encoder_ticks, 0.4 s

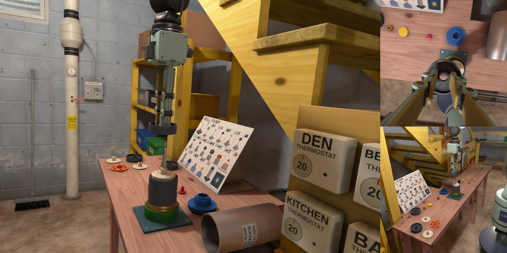R joints 70 8 119 1 52 19, 218 -509 294, 2 -1 -100, -100 0 -2, 29. Torso joints 15. Camera -472 -287 386, 90 -41 -15, -40 -91 7
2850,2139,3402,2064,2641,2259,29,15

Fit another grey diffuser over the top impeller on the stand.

2888,2133,3425,2048,2634,2231,20,14
